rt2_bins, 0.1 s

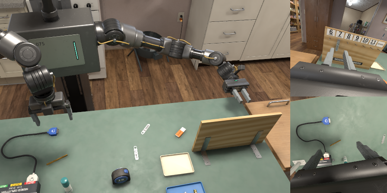R 455 -37 205, 0 0 -100, 0 100 0, 110. L 503 783 159, 99 -11 0, -11 -99 0, 30. Base. Camera 1076 134 917, -66 20 -72, 26 96 3

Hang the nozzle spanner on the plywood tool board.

1 128 128 128 128 128 128 0 128 128 128 128 128 128 186 128 128 128
